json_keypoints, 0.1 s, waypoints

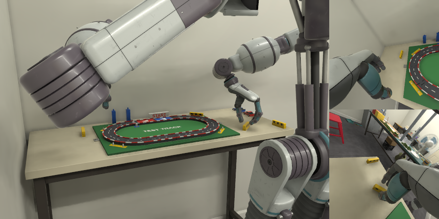R 445 -160 35, 0 0 -100, -77 -64 0, 30, tips 22 33 153, 30 83 154, 6 83 154. L 396 507 183, -1 -1 -100, -76 -65 1, 70, tips 21 -13 153, 30 -103 155, 6 -103 154. Base. Camera -653 627 418, 91 -33 -25, -34 -94 -1
{"right": {"points": [445.2, -159.4, 155.0, 464.1, -143.5, 35.0, 426.0, -175.5, 35.1], "thumb": [21.5, 33.0, 153.4], "index": [29.6, 83.2, 154.4], "middle": [5.6, 82.9, 154.2]}, "left": {"points": [397.3, 507.5, 303.4, 361.9, 477.7, 184.0, 430.2, 536.1, 182.9], "thumb": [21.4, -12.9, 153.0], "index": [29.9, -103.0, 154.5], "middle": [5.6, -103.5, 154.2]}, "base": [0.0, 0.0, 0.000]}

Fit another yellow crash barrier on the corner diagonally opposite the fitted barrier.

{"right": {"points": [445.7, -159.2, 142.3, 460.5, -146.6, 22.3, 430.0, -171.9, 22.4], "thumb": [21.5, 39.0, 153.4], "index": [29.5, 79.1, 154.4], "middle": [5.6, 77.9, 154.2]}, "left": {"points": [373.6, 548.9, 307.2, 330.9, 533.9, 187.3, 416.0, 563.5, 187.1], "thumb": [21.3, -13.4, 153.0], "index": [29.8, -103.2, 154.5], "middle": [5.7, -103.5, 154.2]}, "base": [-0.4, 0.4, 0.001]}
